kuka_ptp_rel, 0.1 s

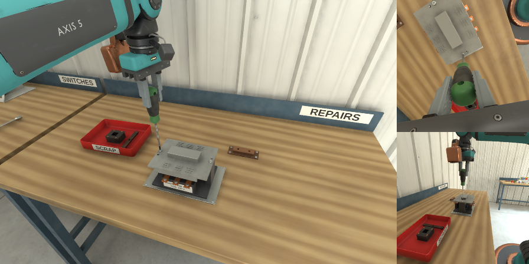R joints 2 -9 92 0 97 -78, 557 -14 271, 0 0 -100, -97 23 0, 31. Base. Camera 146 -290 515, 76 28 -59, 34 -94 -2

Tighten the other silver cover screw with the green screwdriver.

PTP_REL {A1 0.06, A2 -0.03, A3 0.01, A4 -0.03, A5 -0.15, A6 -11.81}
GRIP(0.0)
